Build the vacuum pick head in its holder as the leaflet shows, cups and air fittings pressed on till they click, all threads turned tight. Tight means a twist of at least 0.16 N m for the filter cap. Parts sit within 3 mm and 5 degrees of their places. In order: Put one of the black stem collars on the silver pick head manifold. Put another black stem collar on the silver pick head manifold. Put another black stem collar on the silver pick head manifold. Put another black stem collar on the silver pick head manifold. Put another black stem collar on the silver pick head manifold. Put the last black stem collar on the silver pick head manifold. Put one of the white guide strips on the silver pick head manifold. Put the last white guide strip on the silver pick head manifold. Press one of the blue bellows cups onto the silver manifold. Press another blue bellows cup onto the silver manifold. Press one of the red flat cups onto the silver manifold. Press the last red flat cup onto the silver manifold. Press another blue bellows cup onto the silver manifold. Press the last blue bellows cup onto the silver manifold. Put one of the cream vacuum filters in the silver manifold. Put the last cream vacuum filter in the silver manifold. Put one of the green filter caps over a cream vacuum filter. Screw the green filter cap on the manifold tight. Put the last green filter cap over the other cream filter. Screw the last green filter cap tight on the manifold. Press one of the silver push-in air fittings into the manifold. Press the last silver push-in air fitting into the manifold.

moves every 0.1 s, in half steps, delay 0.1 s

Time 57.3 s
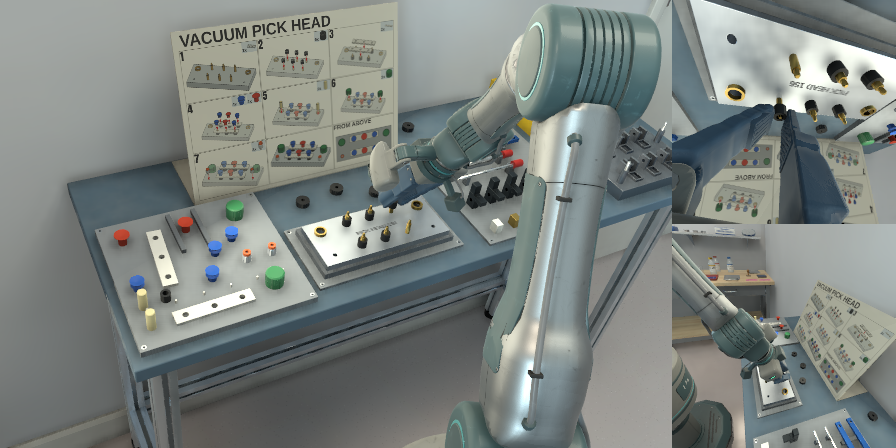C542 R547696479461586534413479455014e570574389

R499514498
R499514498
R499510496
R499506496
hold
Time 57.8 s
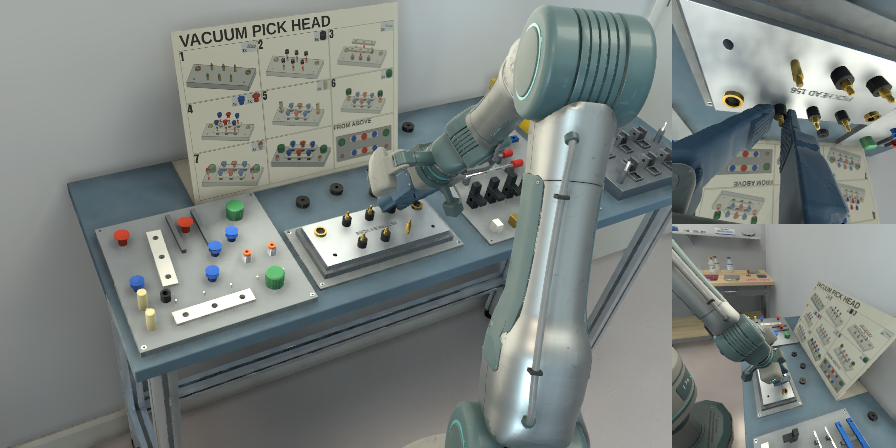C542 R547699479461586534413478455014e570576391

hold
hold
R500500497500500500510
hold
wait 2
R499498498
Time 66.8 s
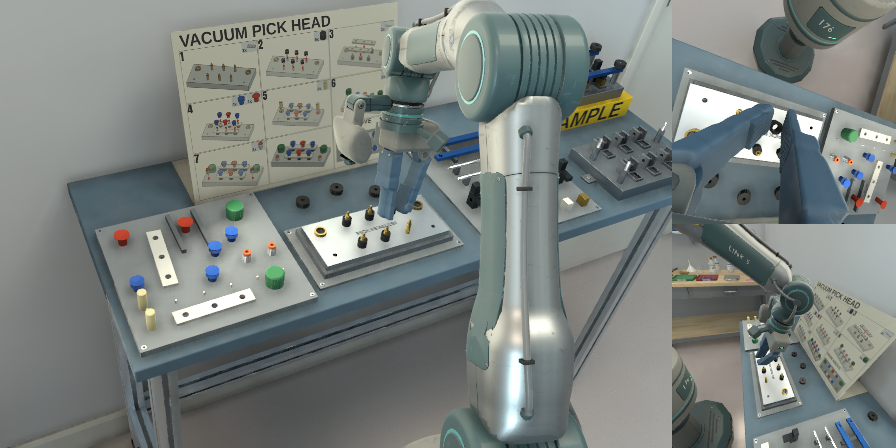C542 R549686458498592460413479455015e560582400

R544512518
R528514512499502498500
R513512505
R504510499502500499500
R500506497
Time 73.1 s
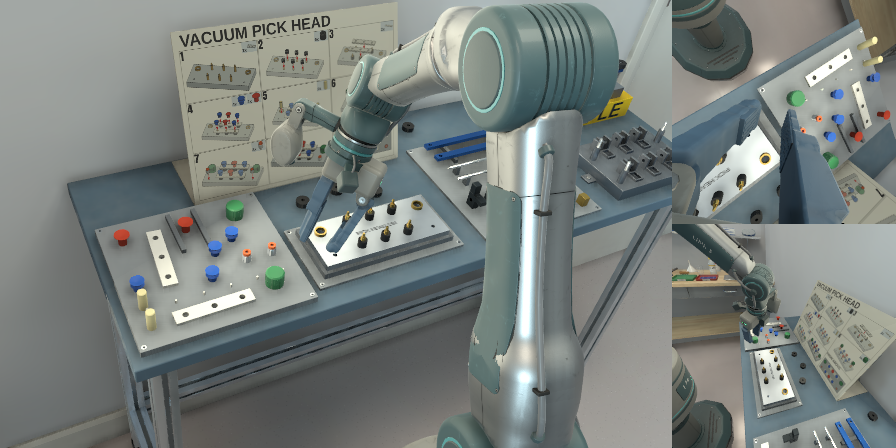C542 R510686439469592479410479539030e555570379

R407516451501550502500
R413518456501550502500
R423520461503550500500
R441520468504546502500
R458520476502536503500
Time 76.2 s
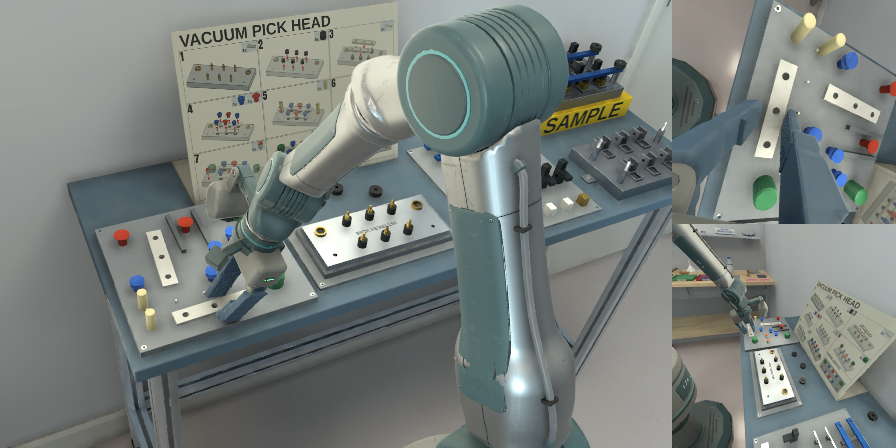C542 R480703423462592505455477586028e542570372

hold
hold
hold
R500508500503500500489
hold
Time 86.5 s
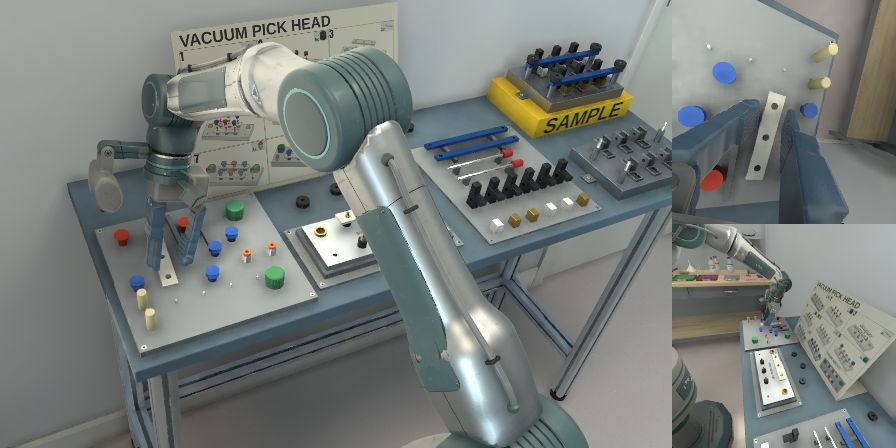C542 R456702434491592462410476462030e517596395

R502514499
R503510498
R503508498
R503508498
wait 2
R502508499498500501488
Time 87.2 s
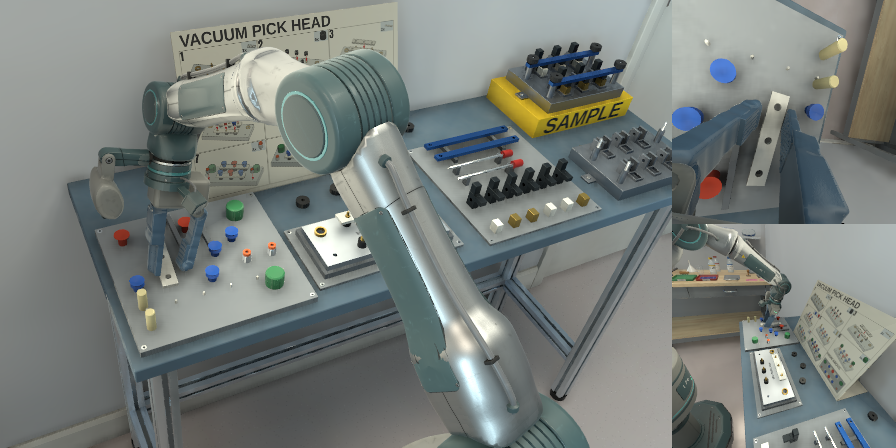C542 R456703434492593463410477462029e517596396

hold
hold
hold
hold
hold
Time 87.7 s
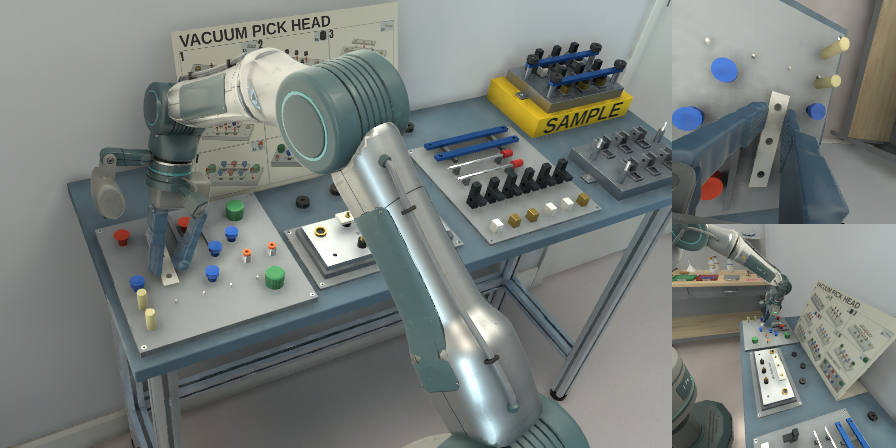C542 R456704434491592463410476462021e517597396

R501498494
R501486494
R509466499500506500500
R523450505500516500500
R547444511500530500500
R573448520500540500500
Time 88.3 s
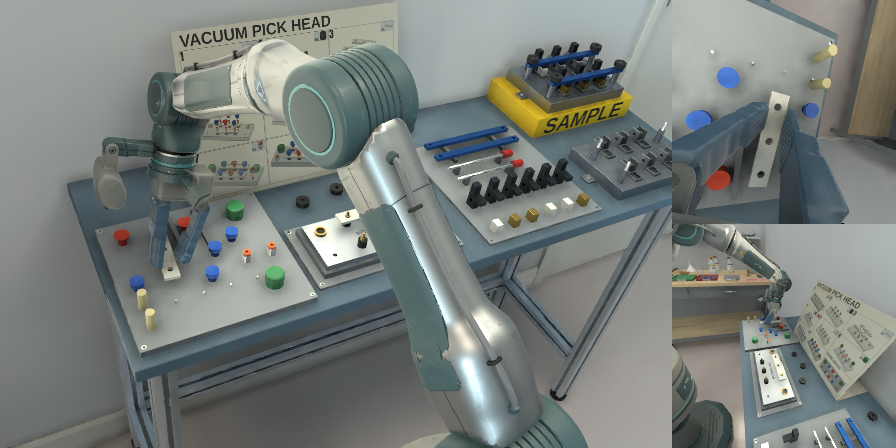C542 R459697435488592463407476470021e523590393

R592456526500546500500
R598466528500548500500
R600474530500548500500
R600478530500548500500
R601482529500546497500
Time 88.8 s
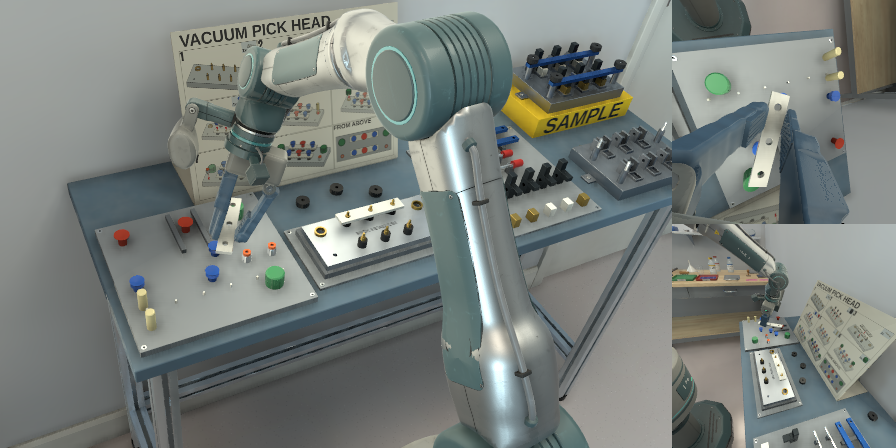C542 R484687442472592472404475514021e543577388

R601486529500546497500
R602488531500548497500
R602490531500548497500
R603494528500548497500
R604498529502548499500
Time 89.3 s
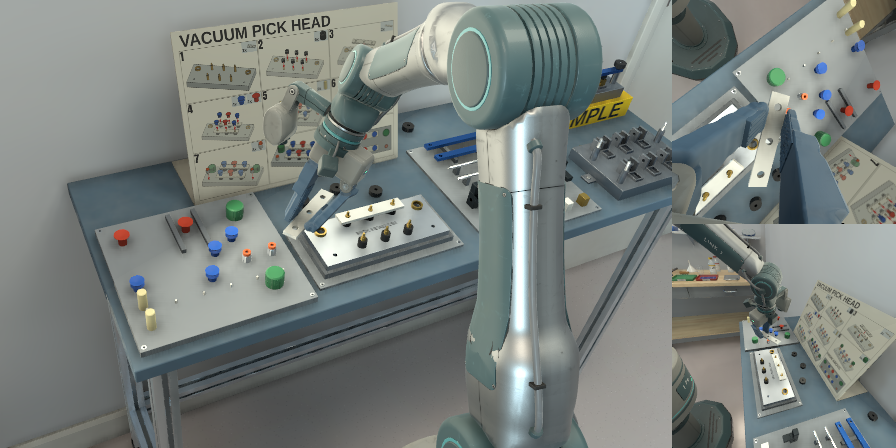C542 R512684451463592487420476555021e558571382

R597502530502546499500
R583506524500546497500
R565510520500542497500
R546512514500534497500
R530514508500522497500
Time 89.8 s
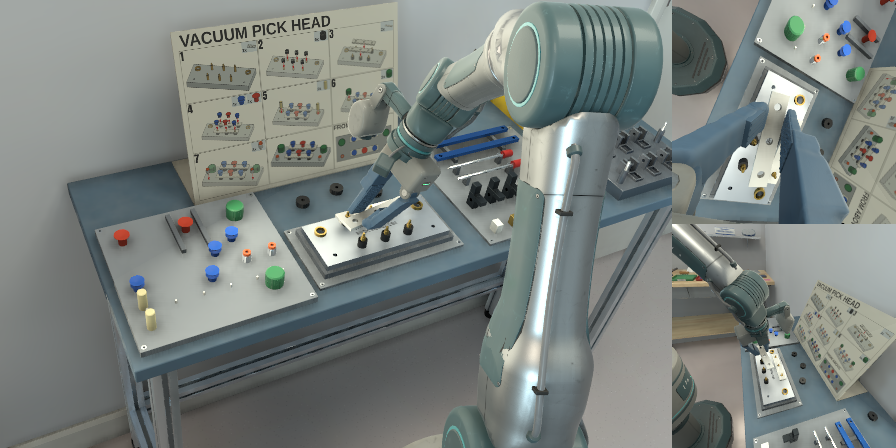C542 R534686457461592502447476582021e565570380

R514514502500510497500
R504512499
R500506497
hold
R499498498
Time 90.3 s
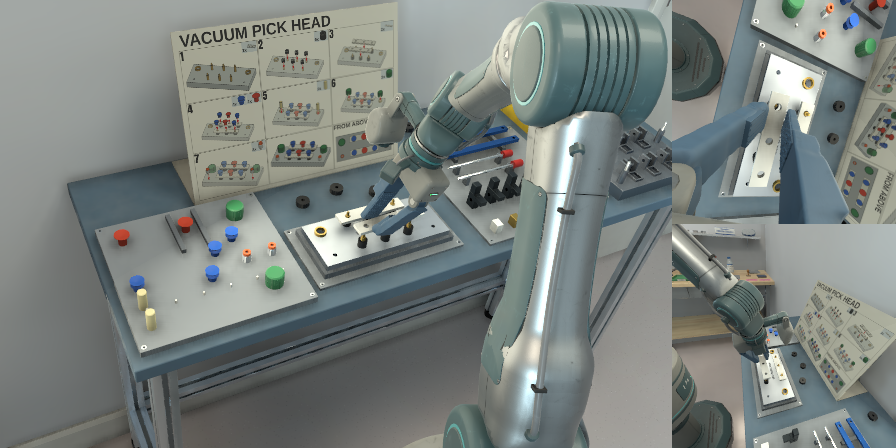C542 R538690459463593506456477587021e566570381

R499498498
hold
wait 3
R497498495
hold
hold
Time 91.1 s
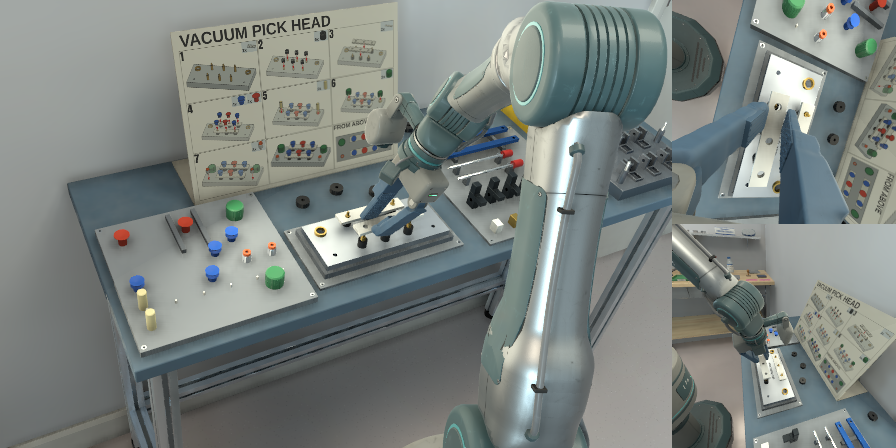C542 R538690459463593506456477587021e566570381

hold
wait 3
R500504500501504502500
R500510500500506503500
R500512500
R500514497
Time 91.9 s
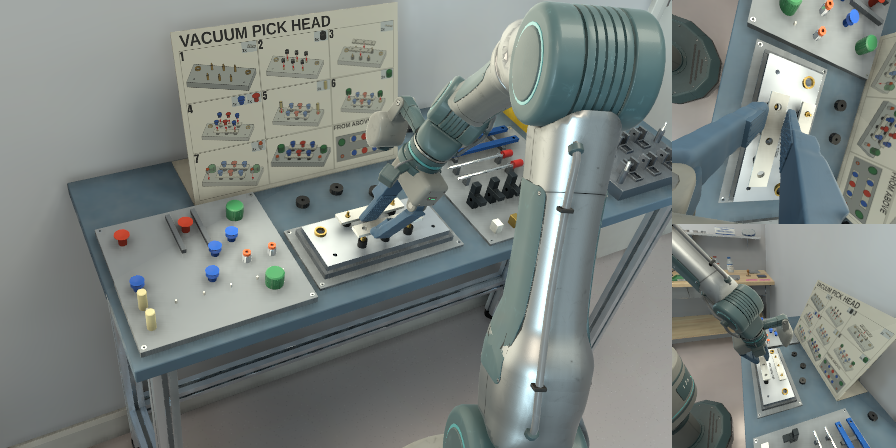C542 R538692459462592506458477588021e566571382

R500518497
R500520497
R499512498
hold
hold
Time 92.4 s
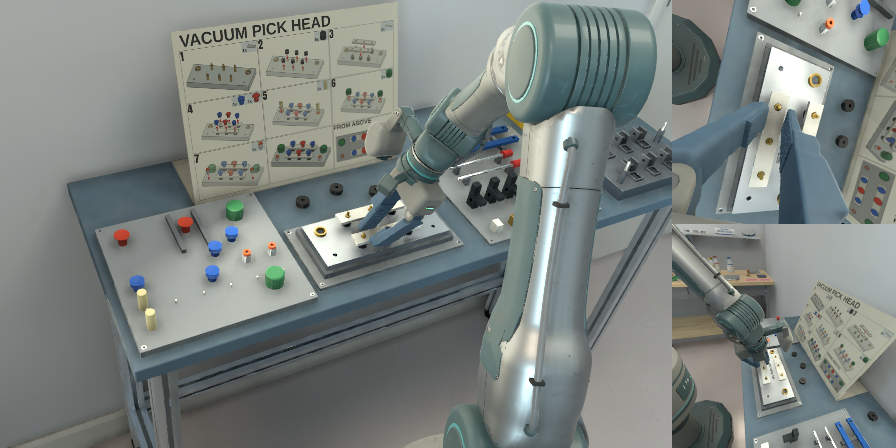C542 R538696459462592506458477588021e566572385

hold
R499496496500500500510
R499496496500500500508
hold
R499498498
R499496498
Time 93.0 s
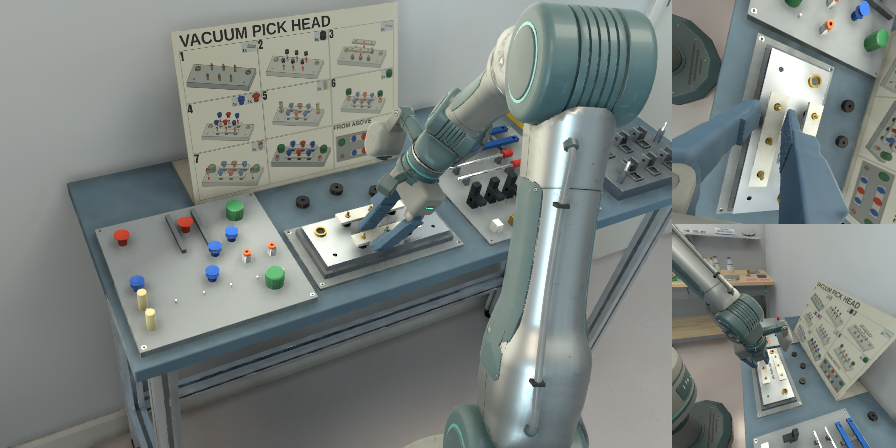C542 R538696459462592506458477588029e566572384

R498492501
R498486501
R499476498
R485468496502494499500
R462466495504482495500
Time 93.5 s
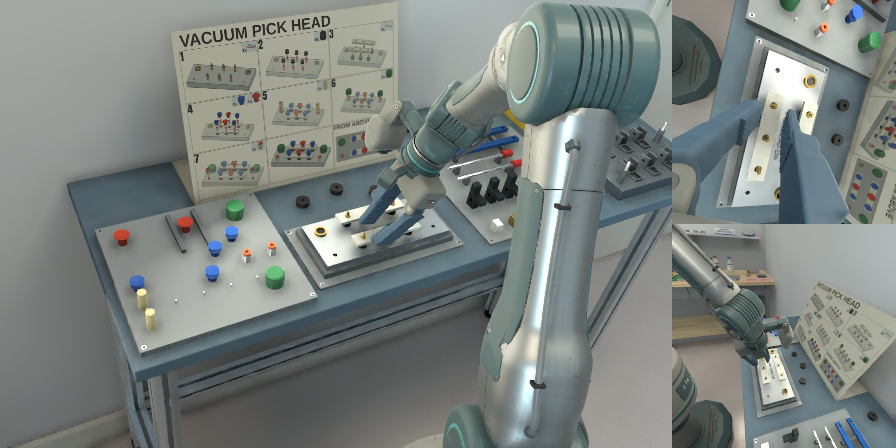C542 R537692459462592506458477588029e566571383

R439472494507470493500
R422478494509460491500
R414486492510454493500
R411492492511452495500
R411496492514452495500
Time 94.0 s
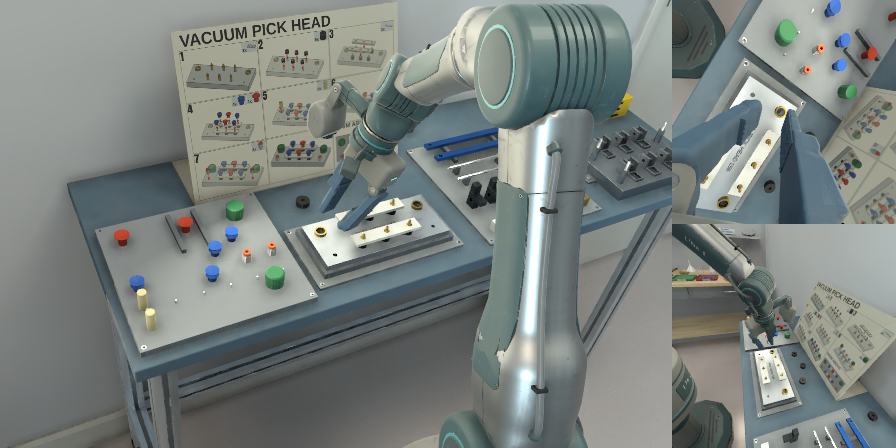C542 R518687458467594501429475566029e559571381

R409498493515452497500
R409502493513452498500
R411506495512454499500
R415510494513454501500
R422514494514454502500
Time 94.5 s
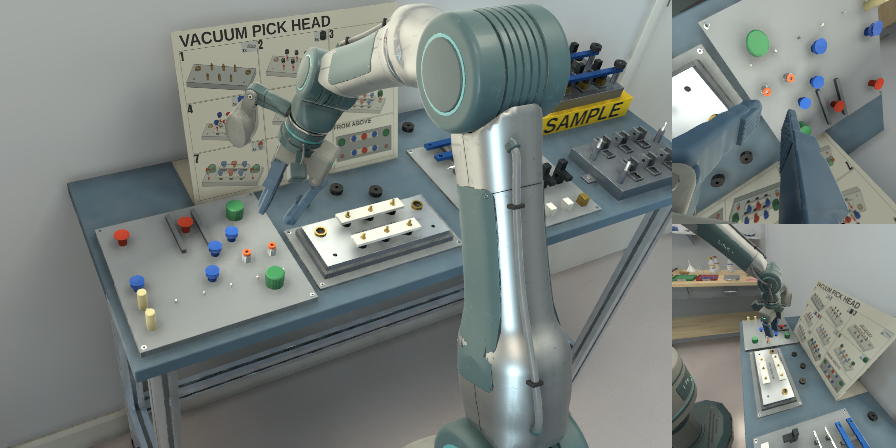C542 R491689457471596498406472520029e545575385

R435516495512458504500
R453518496511466505500
R472518498506478505500
R486516498
R496512498
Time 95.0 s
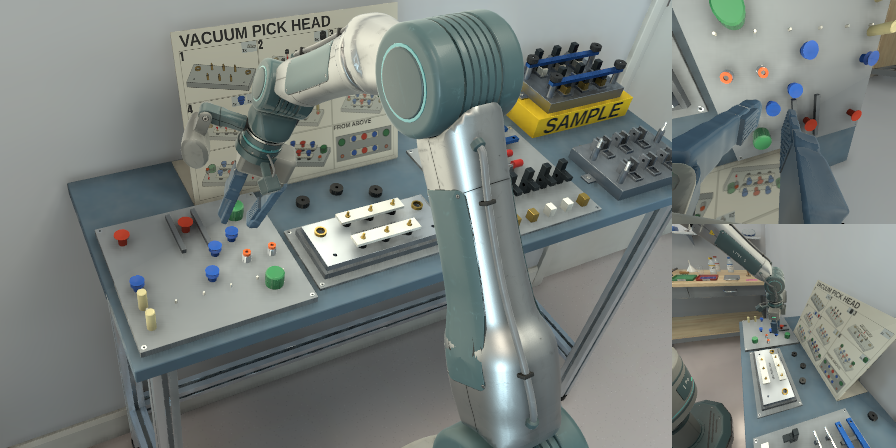C542 R480694456469595497405469492029e539579389

R500506497
R500502497500500500500
hold
R502498499
hold
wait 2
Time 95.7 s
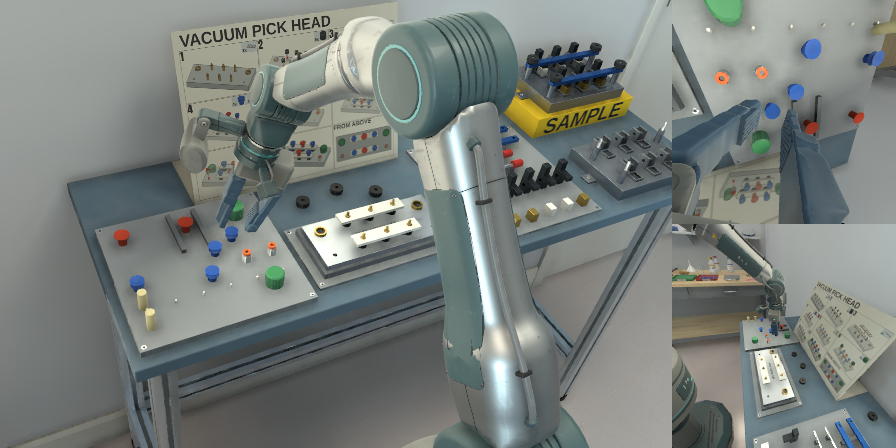C542 R480695456469595497405469492029e539580389

hold
hold
R502496499
hold
R502498499
hold
R502498499
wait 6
R499506498
R496516498
R496522498
R496524498
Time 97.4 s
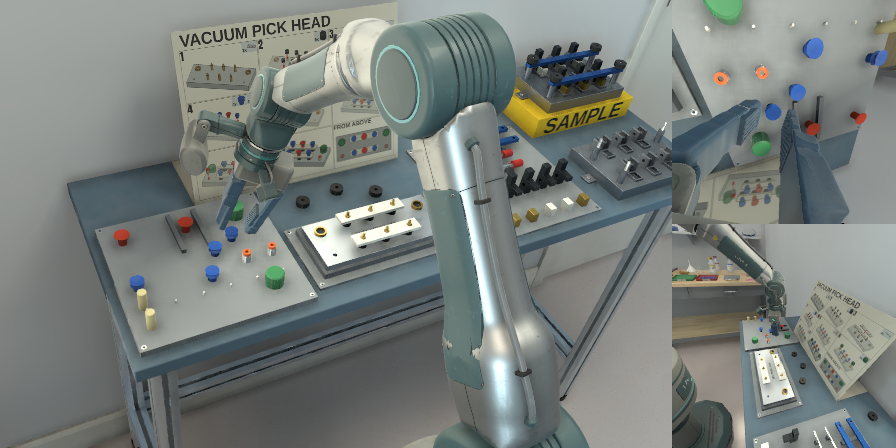C542 R479698456469595497405469492029e537581391

R499520498
R499514498
R499508498
R500504497
R502500499
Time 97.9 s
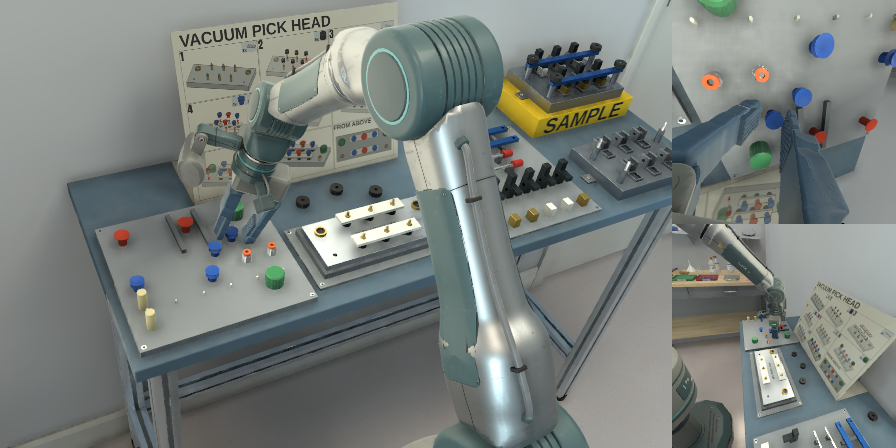C542 R478703456469595497405469492029e536583393

R502498499
hold
hold
R502498499500500500484
hold
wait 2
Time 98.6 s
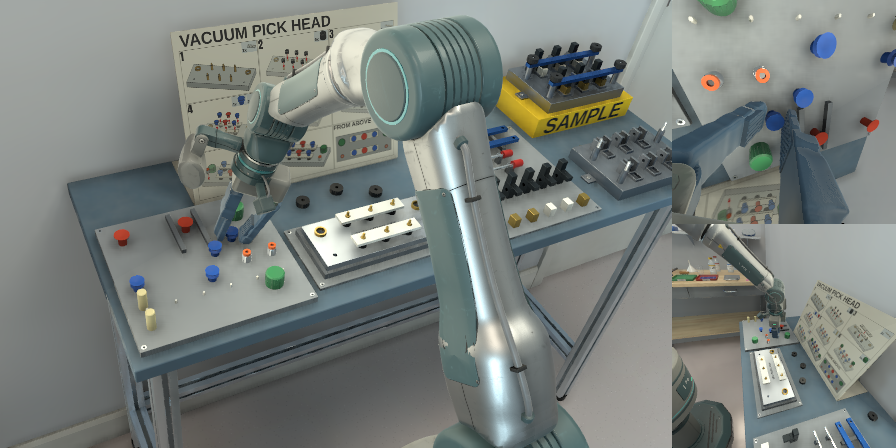C542 R479703456469595497405469492019e536583393

hold
hold
R500490497
R500478497500500500497
R507462500500498500500
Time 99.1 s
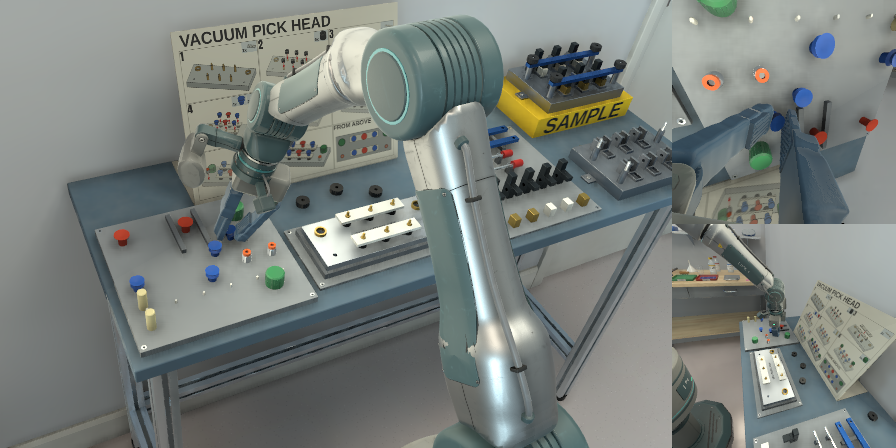C542 R478702456469595497405469492015e536583392

R518448502501494502500
R543444506501488502500
R571446511500482500500
R592454516498480501500
R600466517498480501500
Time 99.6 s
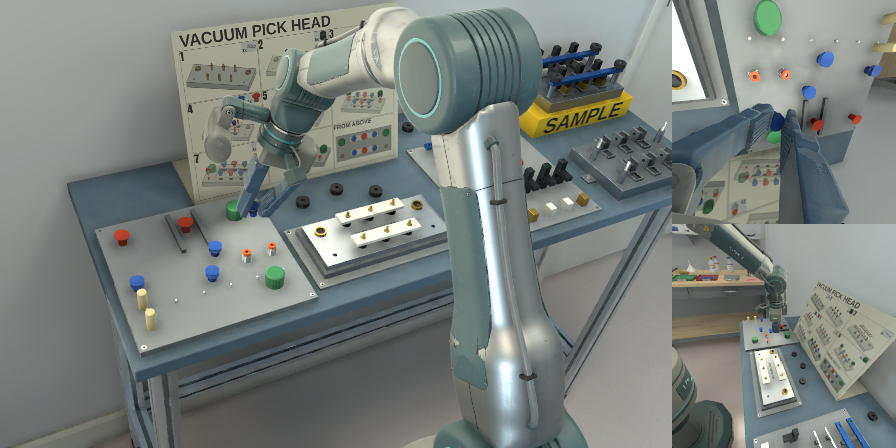C542 R493688459469595494407468481015e546577388

R603478518500480500500
R603486518500480500500
R599494516497480500500
R588504514497480500500
R567512512500482500500
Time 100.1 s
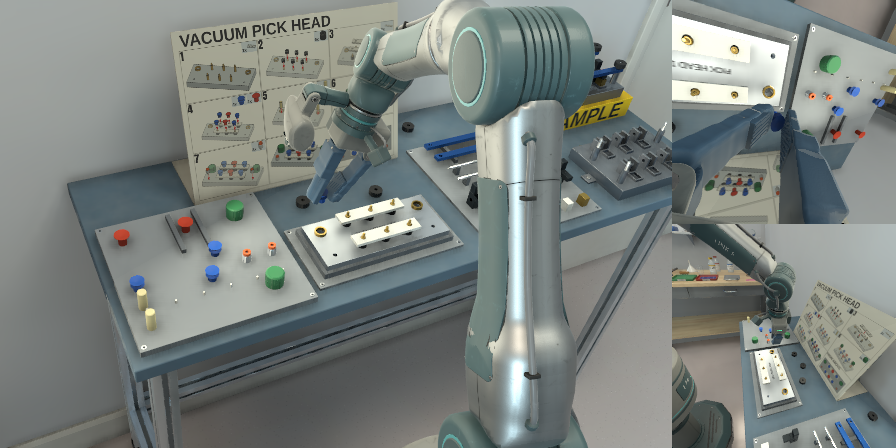C542 R519685464469594487413466464015e557577391

R547516508500484500500
R528518502499490498500
R514518500
R503512498
R500506497
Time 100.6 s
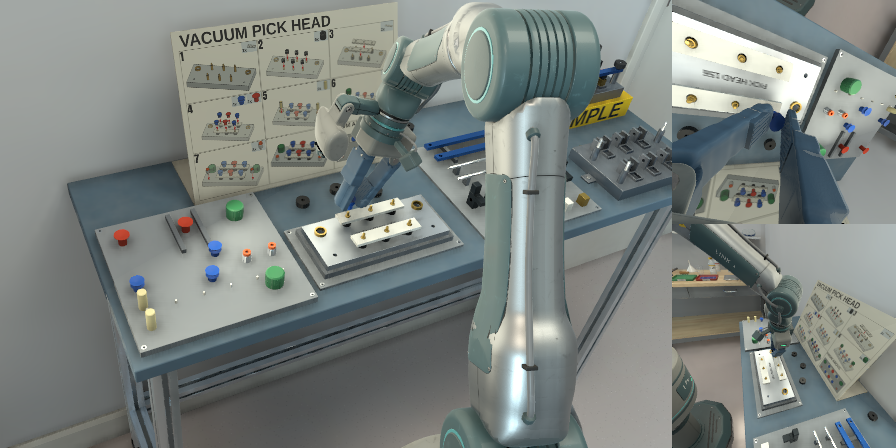C542 R527690466470594484416466457016e559579395

hold
hold
R498498497
hold
hold
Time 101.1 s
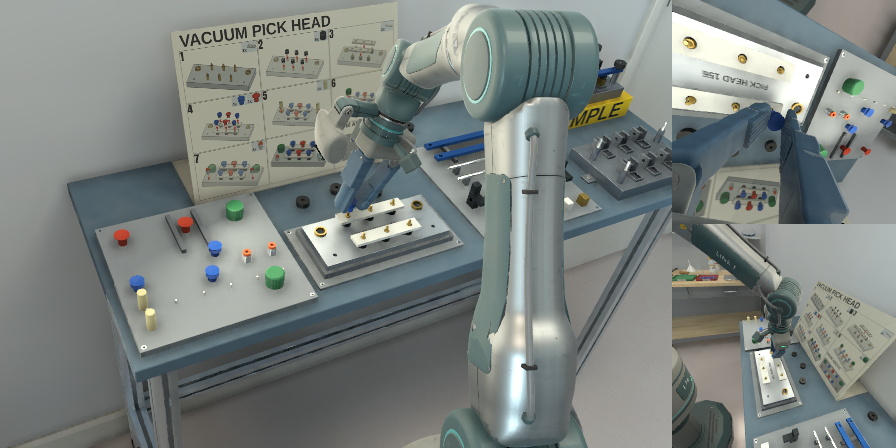C542 R527690465470594484416466457018e559579395

hold
hold
hold
hold
R498498497
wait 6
R502498499501500502490
R502502499
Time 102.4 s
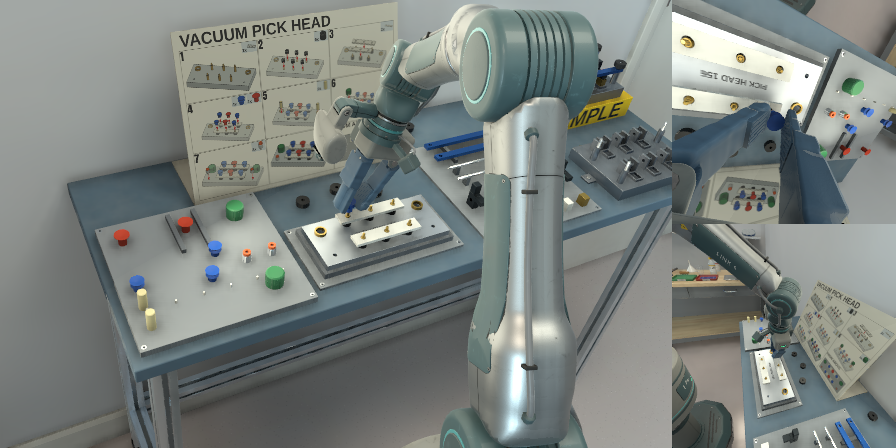C542 R527690465470594484416466457019e559579395

R502504499
R499506498502498499500
R499508498
R500512497
R500518497
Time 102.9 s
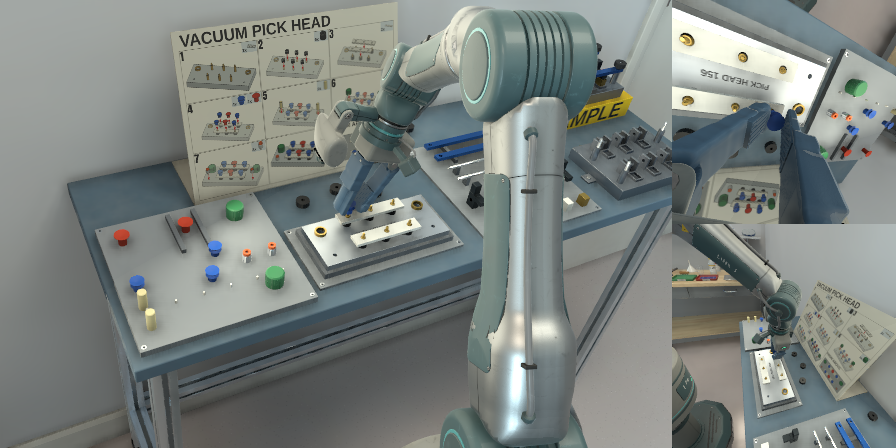C542 R527692466470594485417466456018e559579396

R500522497
R500520497
hold
hold
R500506497
R499500496
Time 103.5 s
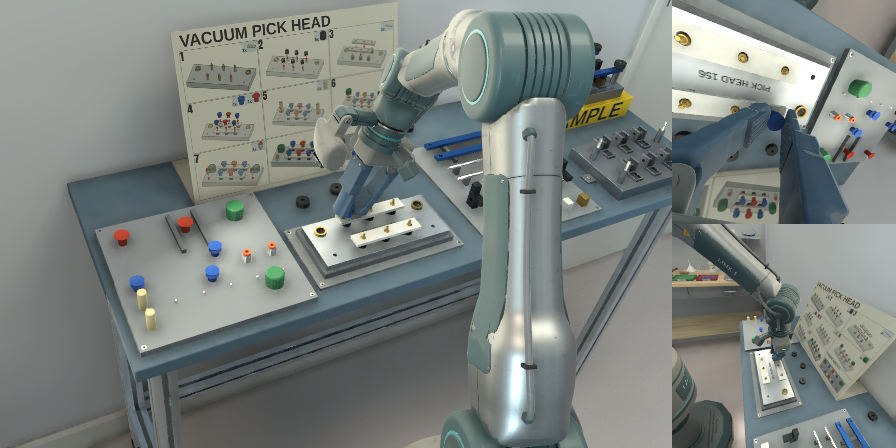C542 R527694466470594485416467456018e559580397

R499496496
R499494496
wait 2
R499494496500502500510
hold
R499494496500500500500
